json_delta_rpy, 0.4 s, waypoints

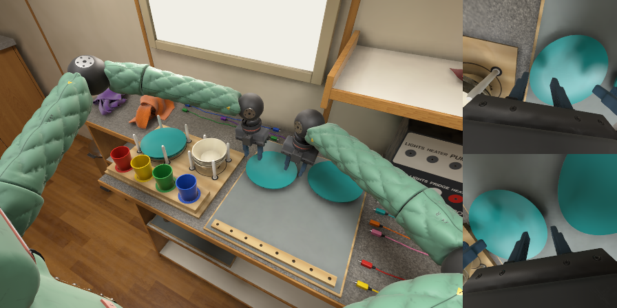R 797 -196 68, 0 9 -100, 0 -100 -9, 44. L 797 -37 70, 0 -9 -100, 0 -100 9, 44. Base. Camera 137 -334 765, 62 37 -69, 49 -87 -3

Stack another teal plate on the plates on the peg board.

{"right": {"position": {"x": 0.6, "y": 2.7, "z": 0.3}}, "left": {"position": {"x": -0.2, "y": 3.1, "z": -1.1}}}
